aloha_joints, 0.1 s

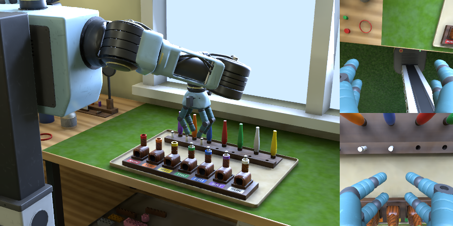R joints 59 47 -72 93 -110 87 -41, 491 -227 876, -2 0 -100, -10 -100 0, 28, tips 19 -22 131, 19 22 131, -19 21 131, -19 -21 131. L joints 94 61 -76 136 -75 101 -14, 324 182 1087, 0 0 -100, 0 -100 0, 112, tips 19 66 131, 19 -66 131, -19 -66 131, -19 66 131. Torso joints 737. Base. Camera -828 -816 1439, 84 43 -33, 46 -89 -1
[1.649, 1.073, -1.324, 2.379, -1.316, 1.761, -0.236, 1.00, 0.019, 0.066, 0.131, 0.019, -0.066, 0.131, -0.019, -0.066, 0.131, -0.019, 0.066, 0.131, 1.038, 0.814, -1.255, 1.620, -1.924, 1.515, -0.712, 0.25, 0.019, -0.022, 0.131, 0.019, 0.022, 0.131, -0.019, 0.021, 0.131, -0.019, -0.021, 0.131, 0.737, 0.000, 0.000, 0.000]

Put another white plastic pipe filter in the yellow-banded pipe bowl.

[1.648, 1.074, -1.324, 2.380, -1.314, 1.760, -0.235, 1.00, 0.019, 0.066, 0.131, 0.019, -0.066, 0.131, -0.019, -0.066, 0.131, -0.019, 0.066, 0.131, 1.046, 0.696, -1.275, 1.419, -1.960, 1.457, -0.786, 0.25, 0.019, -0.022, 0.132, 0.019, 0.022, 0.131, -0.019, 0.022, 0.131, -0.019, -0.021, 0.131, 0.737, 0.000, 0.000, 0.000]
